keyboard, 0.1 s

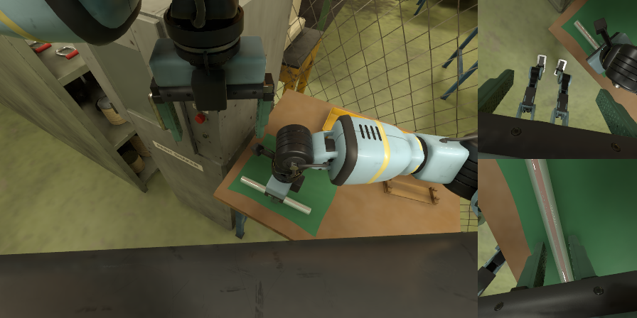R 107 529 241, 1 100 0, 48 0 88, 30. L -30 228 206, 0 100 0, 100 0 5, 110. Base. Camera 555, 0 83 56, 100 0 0

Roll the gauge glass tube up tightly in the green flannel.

R> d4 r8 s3 q1 x7
